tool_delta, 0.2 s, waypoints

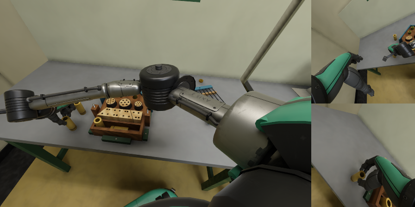R -345 428 290, -1 100 0, -24 0 97, 23, tips 15 30 124, 24 67 125, 6 67 124, -10 40 59, -21 40 53. L -464 109 90, 0 100 0, 32 0 -95, 96, tips 15 12 123, 21 -106 124, 4 -106 125, -13 -107 122, -28 -104 102. Base. Head -28 43. Camera 505, 3 74 67, 100 -4 0

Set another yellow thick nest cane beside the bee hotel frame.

R500500500500500500485t501511497i499492498m500495498r500501498l500501499 L500500500 B500500500
